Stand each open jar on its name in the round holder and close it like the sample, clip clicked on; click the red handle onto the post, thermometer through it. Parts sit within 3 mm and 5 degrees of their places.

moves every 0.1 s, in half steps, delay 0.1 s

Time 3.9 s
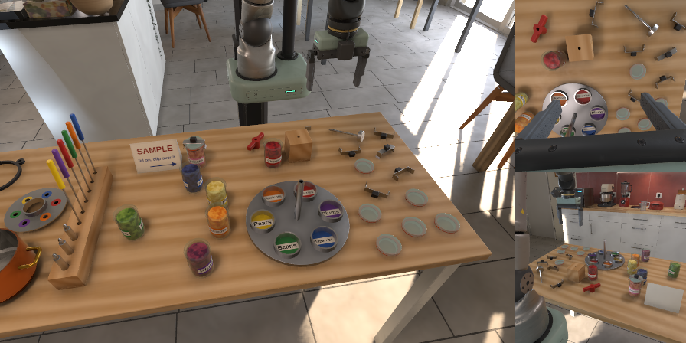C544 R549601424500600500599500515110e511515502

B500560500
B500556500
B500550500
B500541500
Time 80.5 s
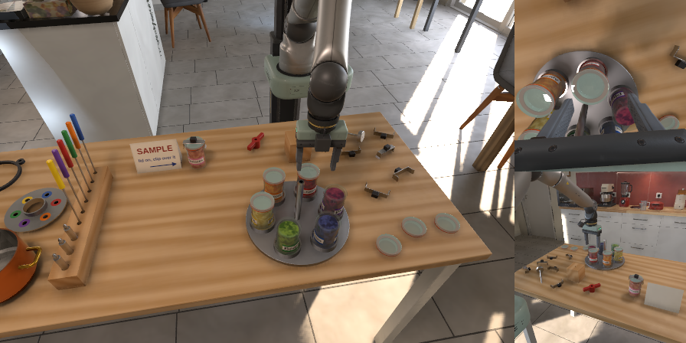C544 R536639389500600495600500498074e546539472

R570492430487500500500
R575498424485500500500
R576506426485500500500
R572518429485500500500
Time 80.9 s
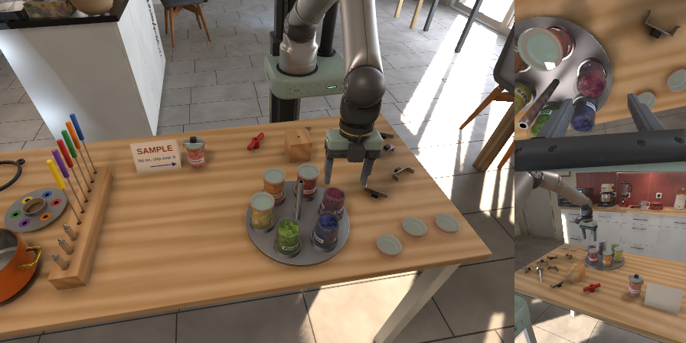C544 R552637373499599486600500498074e553545467

R566532436485500500500
R558546442485500500500
R553558448485500500500
R548564452485500500500
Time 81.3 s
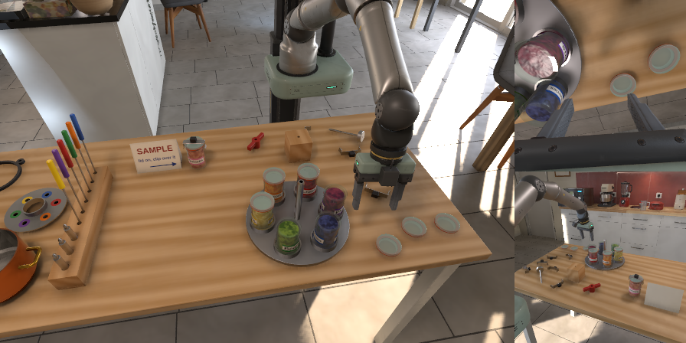C544 R567645360499597476600500497074e560557460

R543562457487500500500
R535554464489500499500
R523540474491500499500
R516524483494500500500
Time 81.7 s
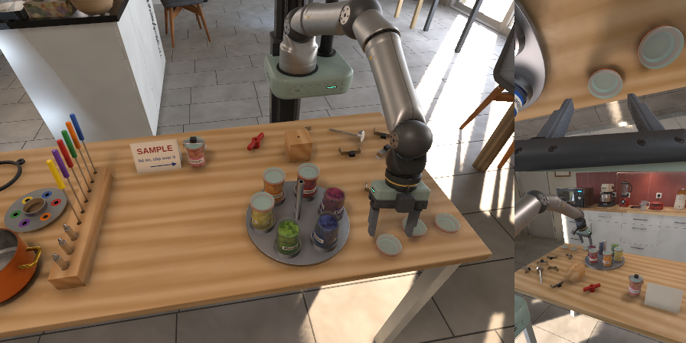C544 R576658351499595468600500497074e565571455

R510512491
hold
R499500498
hold
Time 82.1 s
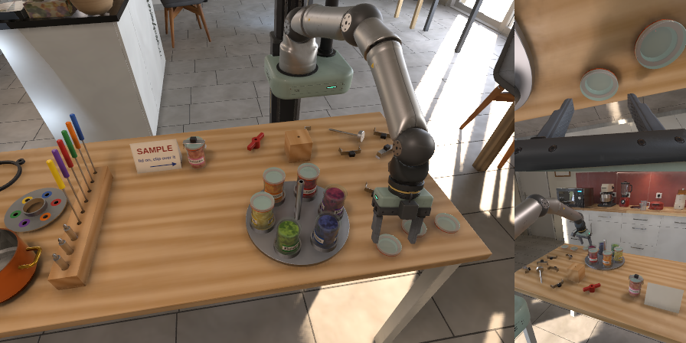C544 R577660349499594466600500497074e566575454

hold
hold
R500510500
R500522500
R500530500
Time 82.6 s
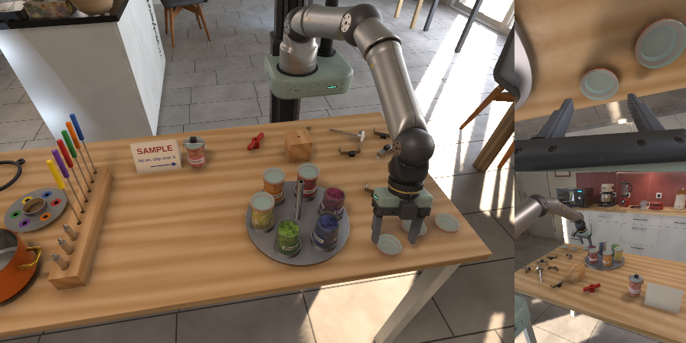C544 R577661349499594466600500497074e566576454

R500532500
R500522500
R500510500
hold
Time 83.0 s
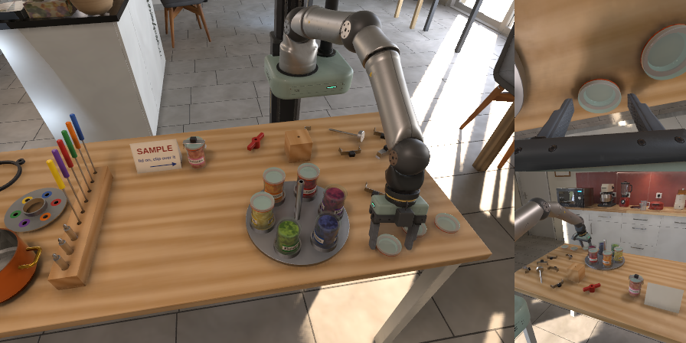C544 R577667349499594466600500497074e566579453

hold
R500500500500500500472
hold
hold
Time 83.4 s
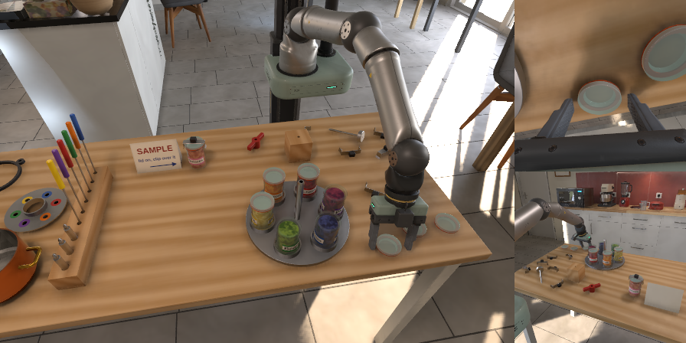C544 R577667349499594466600500497062e566579453

hold
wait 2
R496488499
R490472501
R477452501
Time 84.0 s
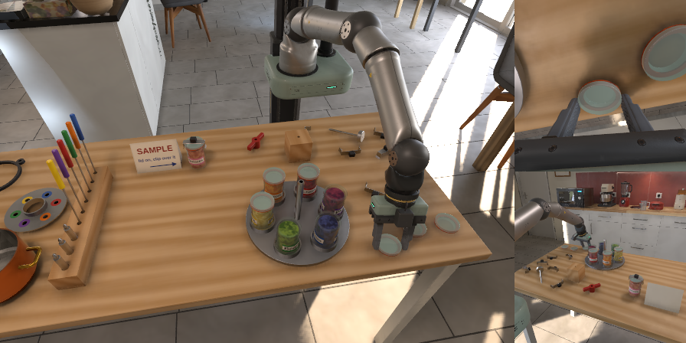C544 R577667349499594466600500497057e566579453

R466438498
R451428498
R442424501
R435424501
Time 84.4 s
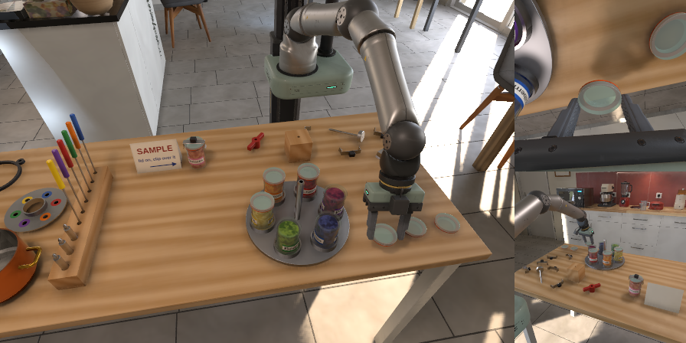C544 R569654349499594466600500497057e562570454

R429432499
R420446500
R414464499
R406480500
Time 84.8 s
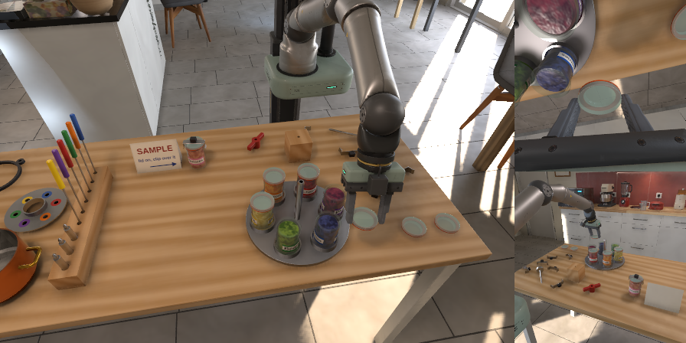C544 R554639349499594466600500497057e553561457

R401492499
R401502499
R406510500
R418518500
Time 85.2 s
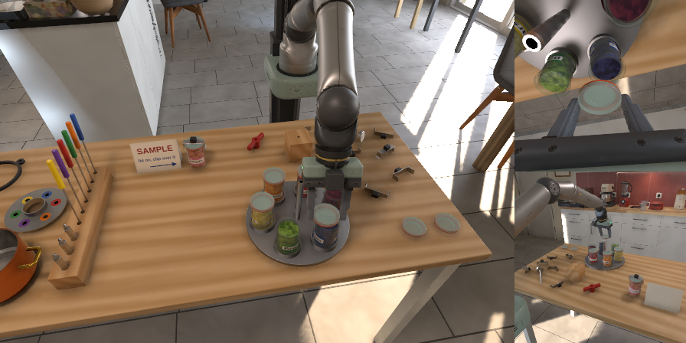C544 R532637349499594466600500497057e541560456

R435520499
R458516498
R473510500
R485506500
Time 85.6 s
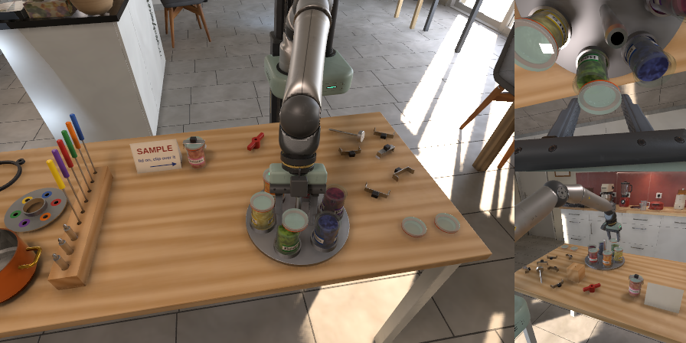C544 R517640349499594466600500497057e533562455

hold
hold
hold
R498504501
R498508501
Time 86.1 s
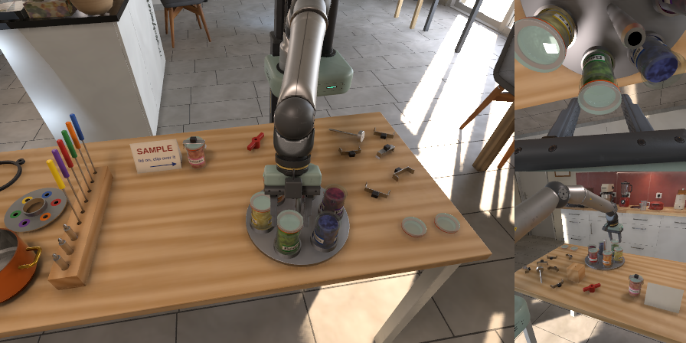C544 R516641349499594466600500497057e532563455

R498518501
R500524500e507510496
R500518500
hold
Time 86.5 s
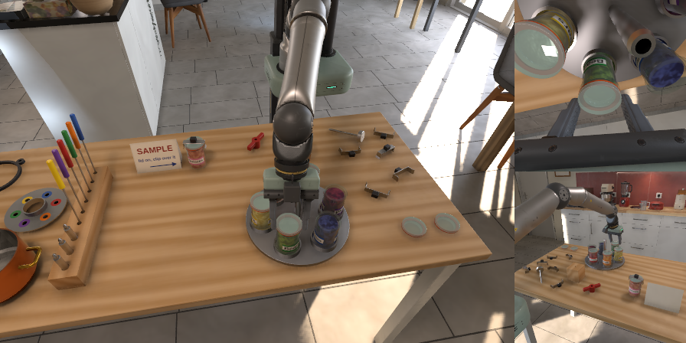C544 R515645349499594466600500497057e532564454

hold
R500502500500500500518
hold
hold
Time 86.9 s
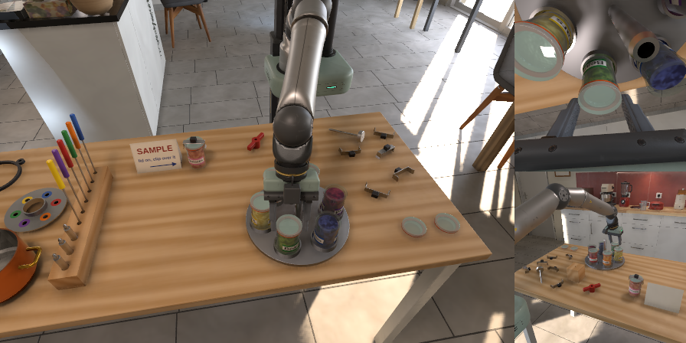C544 R515646349499594466600500497072e533565454

hold
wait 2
R500486500
R504472501
R520464504
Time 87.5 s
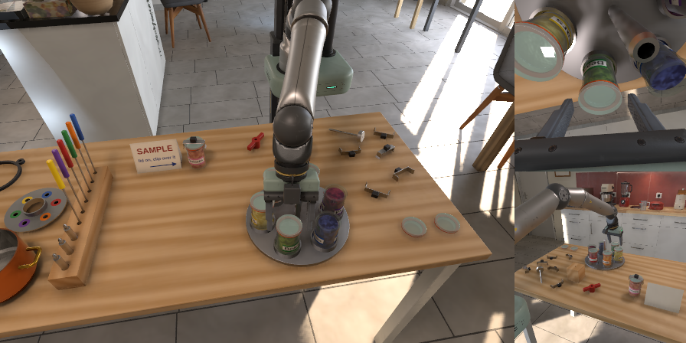C544 R515645349499594466600500497075e533564454

R540466507503498501500
R562474510504498501500
R577482512506500500500
R593490515506500500500
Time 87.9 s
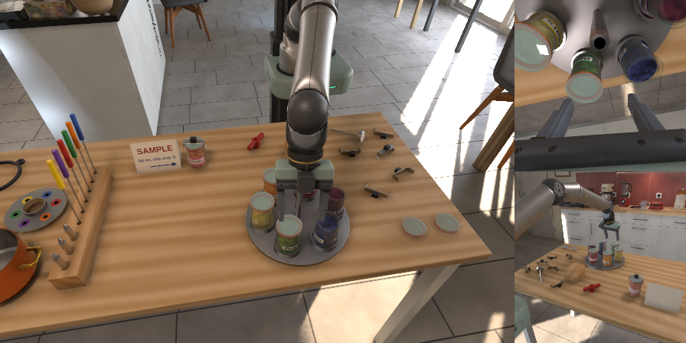C544 R524638350499594467600500498075e537560456

R601496517506500500500
R604498518506500500500
R604500518506500498500
R603504516506500498500
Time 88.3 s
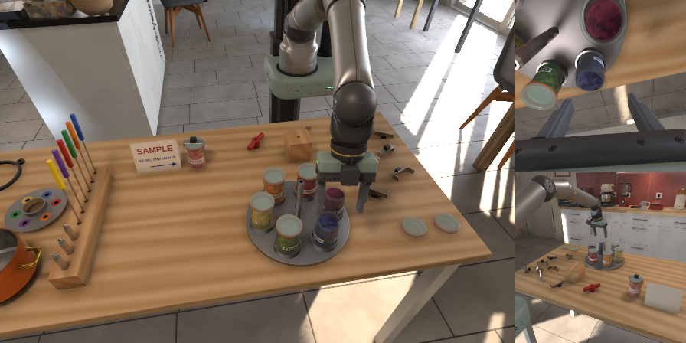C544 R545636354499596472600500498075e549557458

R600510517506500500500
R593522515506500500500
R586532513
R579544513504500499500
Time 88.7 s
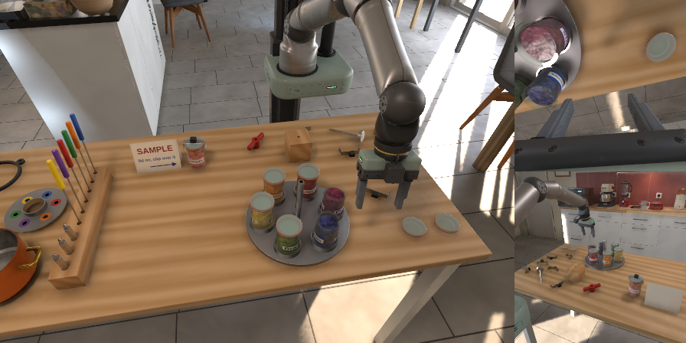C544 R567639358499597476600500498075e560559459

R575552512506500500500
R571558512506500500500
R568558510504500499500
R562550510504500499500
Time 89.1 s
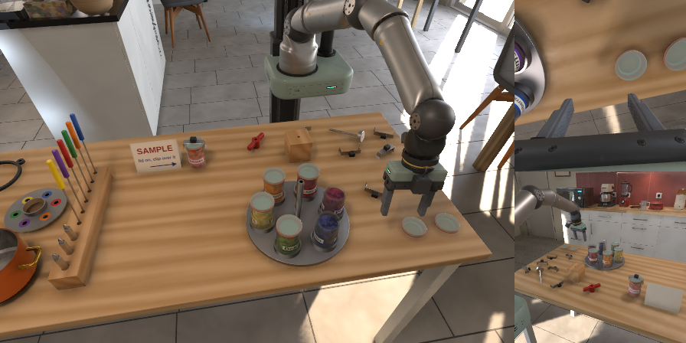C544 R584650360499598480600500498075e568567458

R550544507
R538532507502500499500
R522518504502500499500
R511508503
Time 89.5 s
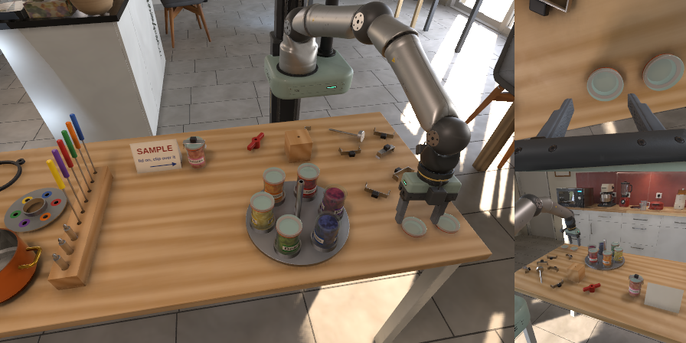C544 R596660362499598482600500497075e574576457

R504506501
hold
R500500500
hold
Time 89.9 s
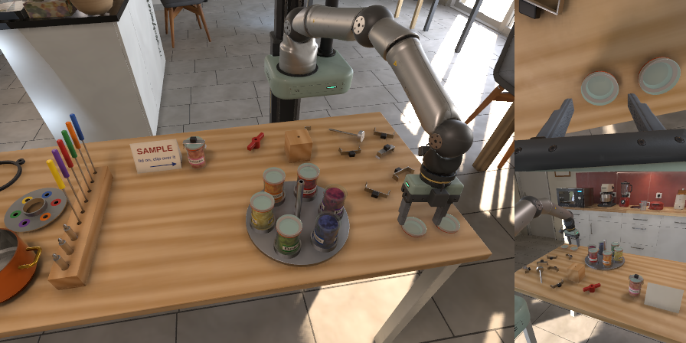C544 R597661363500598483600500498075e574577456

hold
R501510497
R501520497
R499530498
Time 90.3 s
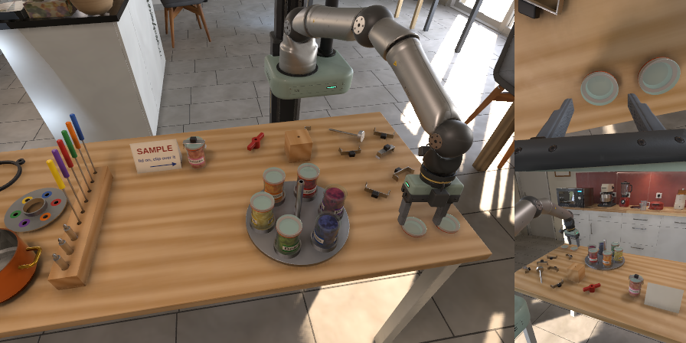C544 R597661362500598482600500498075e574578456

R498530501
R500522500
R500510500
hold
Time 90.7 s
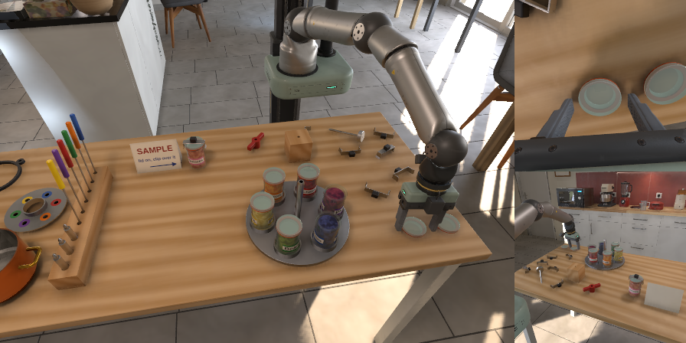C544 R597667362500598483600500498075e575581455

hold
R500500500500500500472
hold
hold
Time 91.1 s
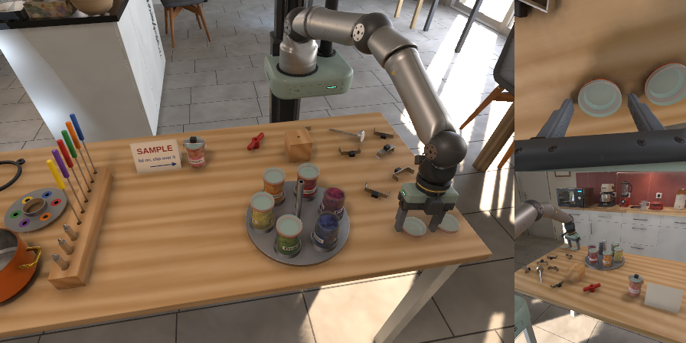C544 R597668362500598482600500498063e575581455

hold
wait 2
R497486499
R491472499
R478454496
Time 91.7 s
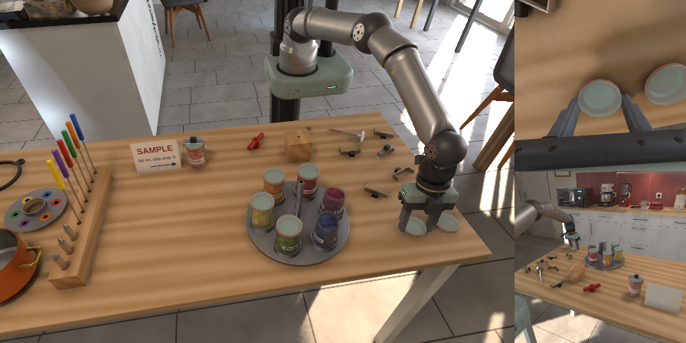C544 R597667362500598483600500498056e574581455

R467440496
R454428493
R445422492
R438424490
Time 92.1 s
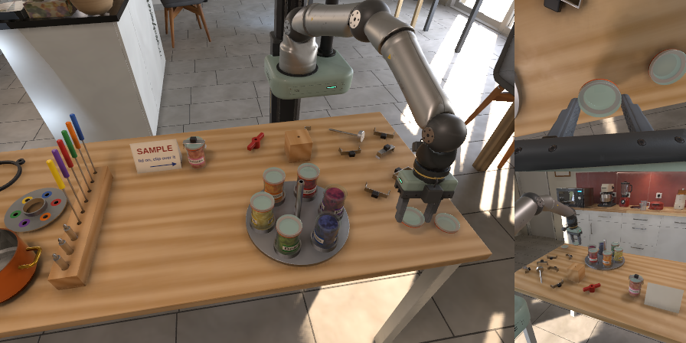C544 R590654361500598482600500498056e570572456

R430432490
R421448489
R414464485
R409484484
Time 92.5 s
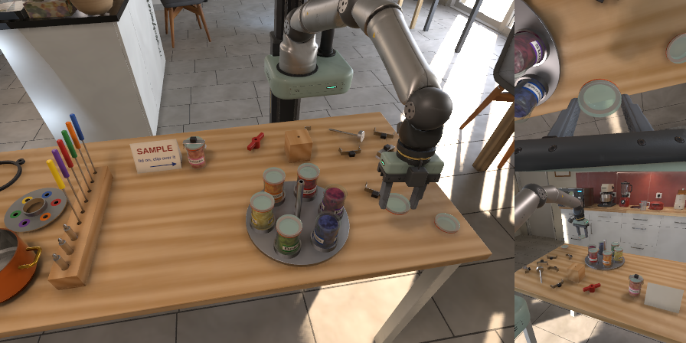C544 R575639359500598482600500498056e562564457

R407496485
R410508486
R412516487
R423518488
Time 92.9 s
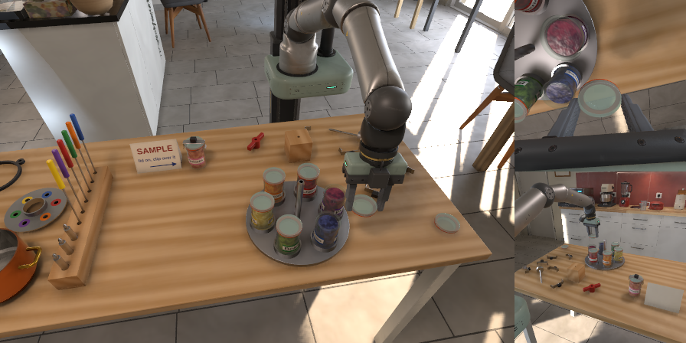C544 R554638355500598483600500498056e551564455

R436514490
R456510493
R474506496
R487504498
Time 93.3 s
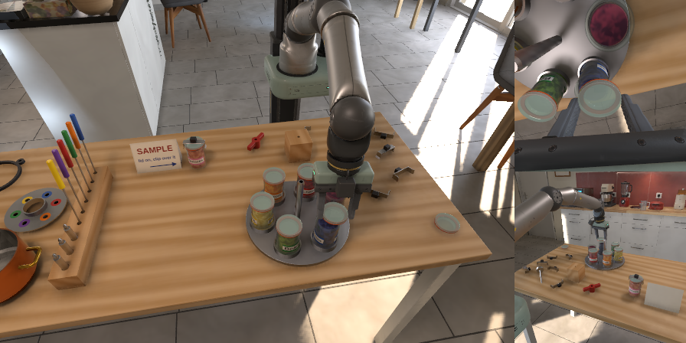C544 R540641353500598483600500498056e544568452

hold
R498500501
hold
hold
hold
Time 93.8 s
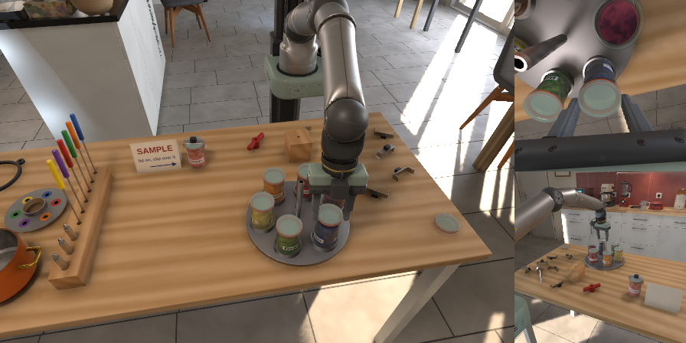C544 R538642353500598483600500498056e543568452

R499502498
R499508498
R499518498e508510498
R500524500
R502516499
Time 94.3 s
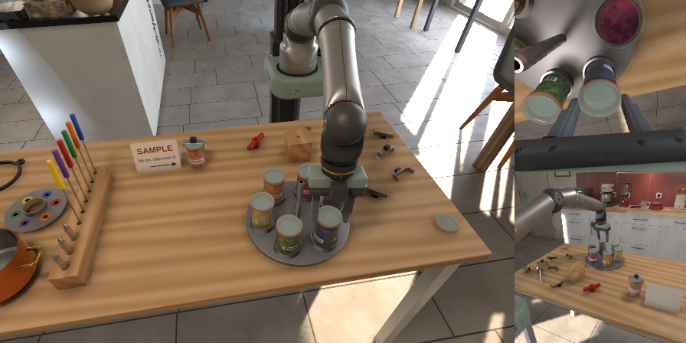C544 R538644353500598483600500497056e543570452

hold
hold
R500502500500500500518
hold
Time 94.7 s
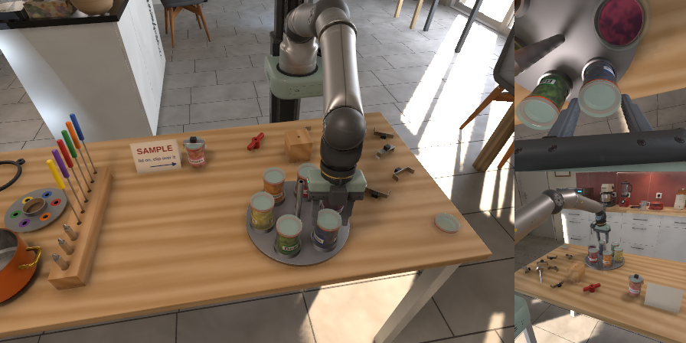C544 R538646353500598482600500498056e544570451

hold
hold
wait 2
R503486501
R504472501
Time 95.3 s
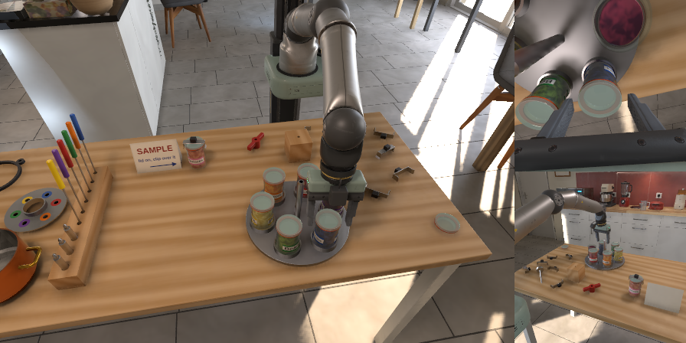C544 R538646353500598482600500498074e544570451

R520466502500498500500
R537466505498496501500
R561472508498496501500
R577480512498496501500
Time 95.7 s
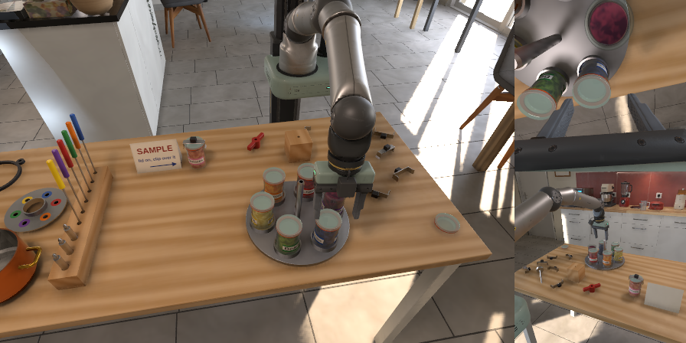C544 R543639353500598482600500499074e546567453

R592490513498496501500
R601496515497494499500
R603500516497494499500
R603502516498494501500
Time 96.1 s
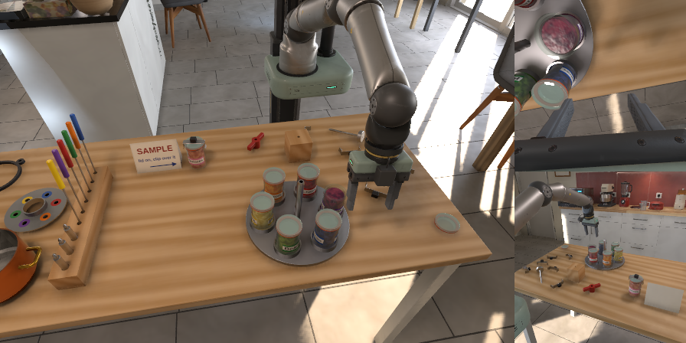C544 R562637356501598480600500503074e556562457

R603502514496494501500
R598508513497494499500
R592520513497494499500
R585534511497496499500
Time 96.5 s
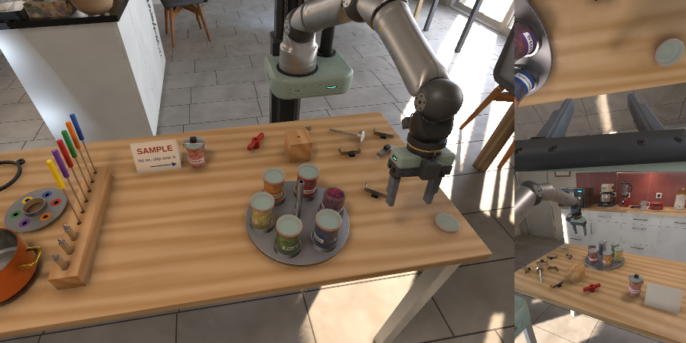C544 R585637360501598478600500507074e567562459

R579544511497496499500
R574550510498494501500
R573554511496494501500
R568556510496496499500
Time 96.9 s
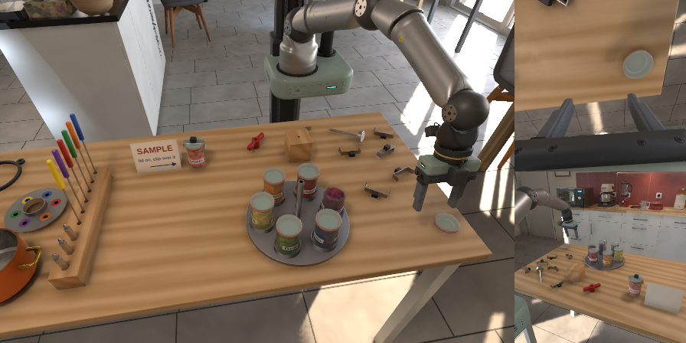C544 R603647362502597477599500511074e575569460

R559550509497496499500
R550544507
R537530505497498499500
R522518504
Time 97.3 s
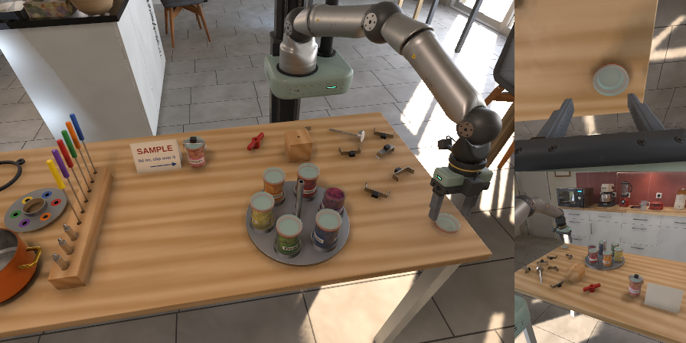C544 R616658364503597475599500514074e582577460

R511508501500498500500
R504506501
hold
hold
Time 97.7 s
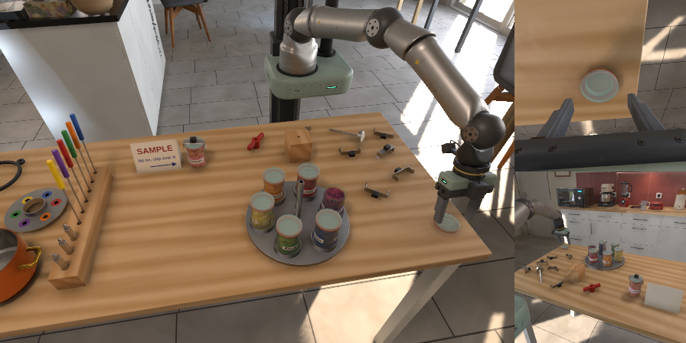C544 R620661365504597474599500515074e584580460

hold
R499510498
R499520498
R499528498
